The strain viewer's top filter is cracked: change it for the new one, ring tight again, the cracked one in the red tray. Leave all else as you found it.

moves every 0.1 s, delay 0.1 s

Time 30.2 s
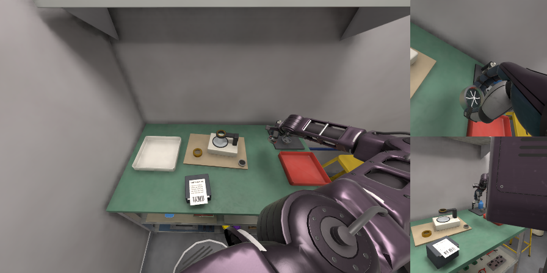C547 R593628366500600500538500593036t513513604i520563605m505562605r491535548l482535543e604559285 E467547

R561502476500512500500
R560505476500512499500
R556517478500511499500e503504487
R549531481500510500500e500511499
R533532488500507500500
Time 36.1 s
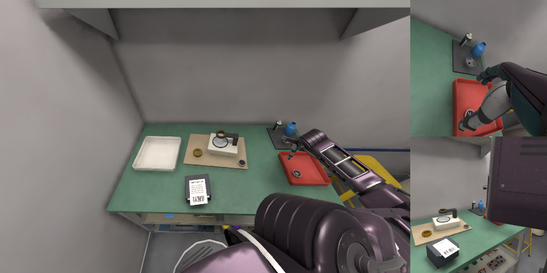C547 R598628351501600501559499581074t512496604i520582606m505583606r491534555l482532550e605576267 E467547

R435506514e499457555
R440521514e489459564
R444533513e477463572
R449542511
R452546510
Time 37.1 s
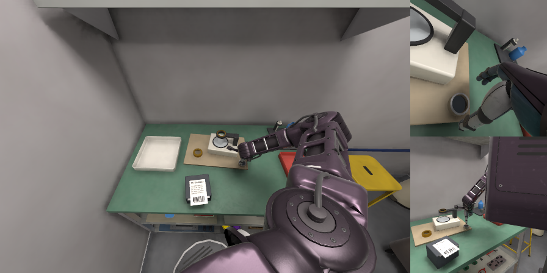C547 R555662360500600500558500581074t512496604i520582606m505583606r491534555l482532550e578566318 E467547

R500510499
hold
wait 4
R499499500
hold
hold
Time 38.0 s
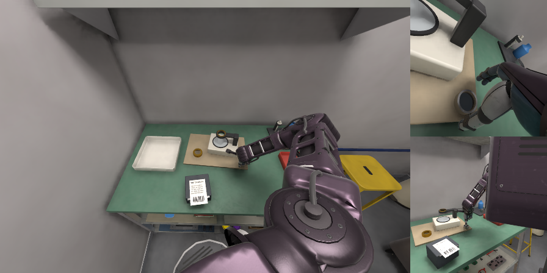C547 R555665360500600500558500581074t512496604i520582606m505583606r491534555l482532550e576568319 E467547

hold
R499510499t500512500i500489500m500489500
R500519499
R500518499t500511500i500490500m500489500
R500509499t500511500i500490500m500488500
R500502499t500512500i500489500m500488500
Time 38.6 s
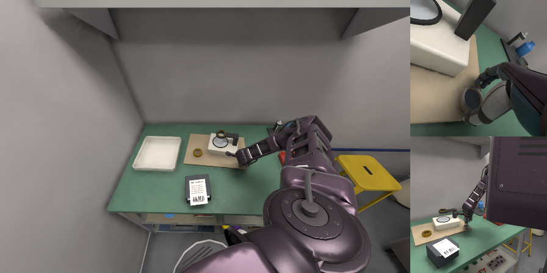C547 R555671360500600500558500581049t513508605i520570606m505571606r491534555l482532550e573571320 E467547

R500500499t500511500i500488500m500487500
Rt500499499i500497499m500497499
R499498500t501509499i499496499m500497498r500500499l500501499
R499495500t502520496i498494498m500494497r500500497l501500498
R499488499t502525495i498491498m500491497l501500498
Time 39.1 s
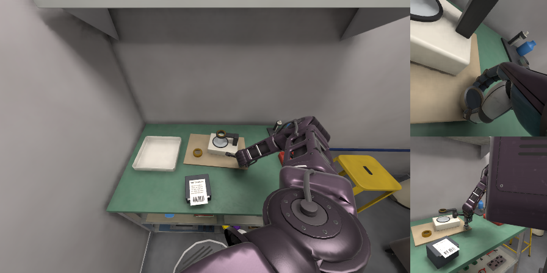C547 R555671360500600500558500581038t513512605i520563606m505563605r491534555l482533550e573571320 E467547

R500477499i499490498l501500498
R499465499t501523494i499487497m500488496r500500498l501500498
R499452499r500500498
R498444500500499500500r500500498l500500498
R494442505500497500500
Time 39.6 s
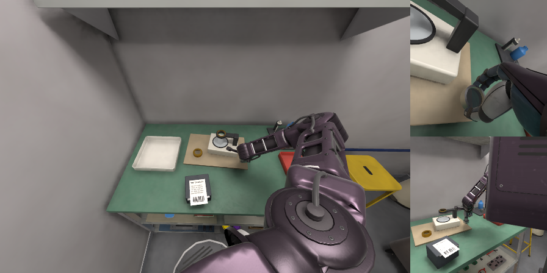C547 R555655360500600500558500581036t513514604i521563605m505563605r492534551l483533547e583562315 E467547

R487444513500494500500i498488498m500488497r500500498l500500498
R477453524500490500500
R468464533500486500500
R461479540500483500500r500501498l500501499e479493521
R459490543500481499500e470495526
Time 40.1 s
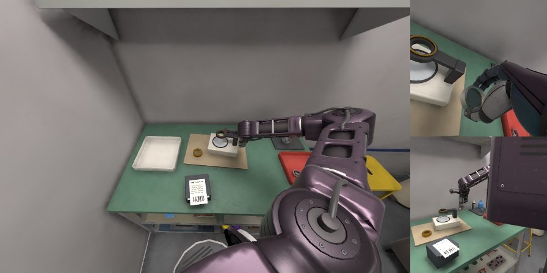C547 R545631371500600500544500590036t512514604i520563605m505563605r492534549l482533544e583557316 E467547

R460496542500481499500
R463499538500483500500
R470502531501487501500
R479504522501490500500
R489503511501494500500
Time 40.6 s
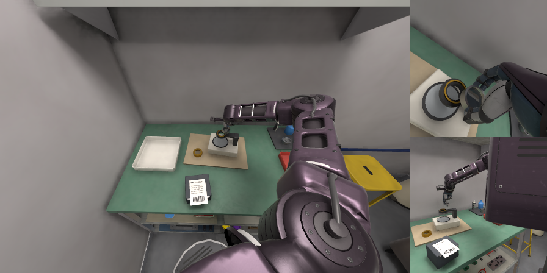C547 R527630390500600500518500598036t512514604i520563605m505563605r492535548l482534544e568556326 E467547

R496501503
R499499499
hold
hold
hold
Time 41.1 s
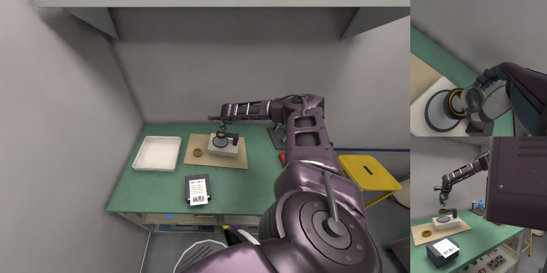C547 R525631392500600500514500599036t512514604i520563605m505563605r492535548l482534544e567557326 E467547

hold
R500500498
hold
R500500498
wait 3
R497505499499500495500
R495512499499500491500
R495515500499500491500
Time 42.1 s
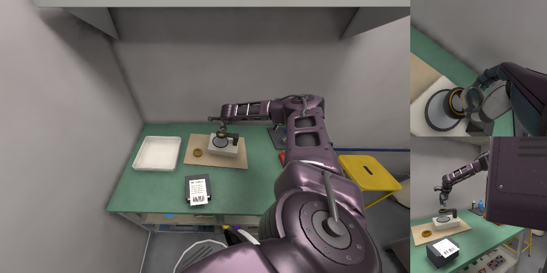C547 R525633392504600499514500599036t512514604i520563605m505563605r492535548l482534544e563558328 E467547

R497513500499500494500
R499509499500500496500
R499506498
R498503499
R497502499
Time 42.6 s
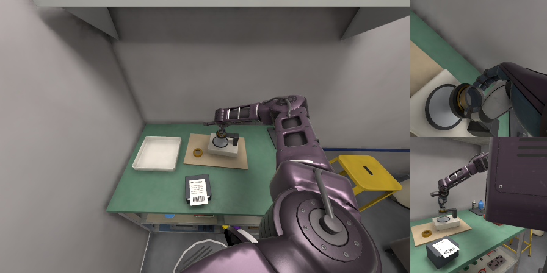C547 R524638392512599499514499599036t512514604i520563605m505563605r492535548l482534544e559560329 E467547

R496501499
R497500499500500501500
R499500499500500504500
R500501499501500507500
R501502498501500508500t504523494r500501499l500501499
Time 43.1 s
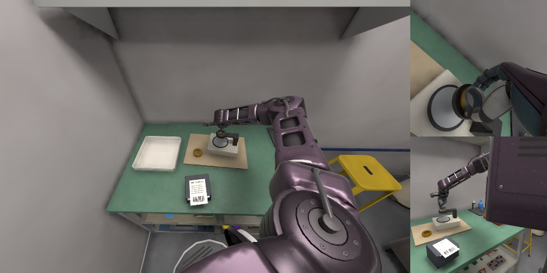C547 R524639392509600499514500599036t511514604i520563605m505563605r492535548l482534544e560561329 E467547

R502501498501500508500
R501501498501500505500
hold
hold
Rt502518497i499491498m500491498
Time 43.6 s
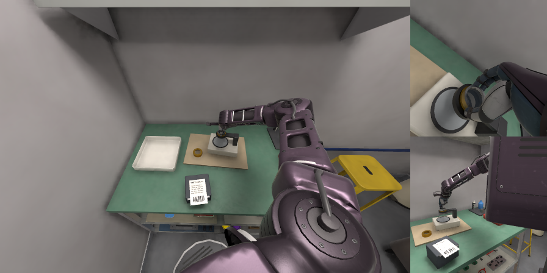C547 R524639392500600501514499599036t512514604i520563606m505563605r492536547l482535543e563561328 E467547

Rt501506499i500497499m500497499
Rt500499500i500501500m500501500
Rt500497500i500503500m500503500
Rt500496500i500505500m500505500
Rt501485499i499517499m500518500r500500503l500500502
